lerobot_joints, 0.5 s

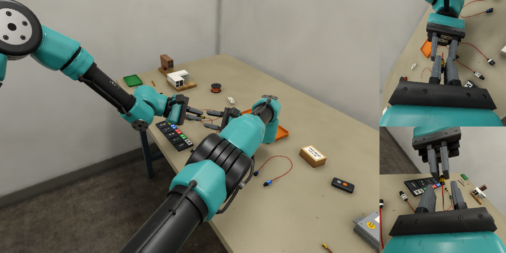R joints 2 81 25 67 98 29, 796 -48 104, -21 98 0, 69 15 71, 35. L joints -11 53 101 -55 -33 141, 769 -18 126, 55 -74 -39, -69 -14 -71, 10. Camera 165 -393 600, 67 45 -59, 54 -84 -4
{"right_j1.pos": 2.1, "right_j2.pos": 80.8, "right_j3.pos": 25.2, "right_j4.pos": 66.9, "right_j5.pos": 98.2, "right_j6.pos": 29.0, "right_grip.pos": 37, "left_j1.pos": -10.7, "left_j2.pos": 52.9, "left_j3.pos": 101.2, "left_j4.pos": -55.1, "left_j5.pos": -33.1, "left_j6.pos": 141.5, "left_grip.pos": 11}

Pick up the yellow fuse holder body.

{"right_j1.pos": 1.8, "right_j2.pos": 81.2, "right_j3.pos": 24.3, "right_j4.pos": 66.9, "right_j5.pos": 98.6, "right_j6.pos": 29.5, "right_grip.pos": 24, "left_j1.pos": -10.7, "left_j2.pos": 52.9, "left_j3.pos": 101.2, "left_j4.pos": -55.1, "left_j5.pos": -33.1, "left_j6.pos": 141.4, "left_grip.pos": 0}
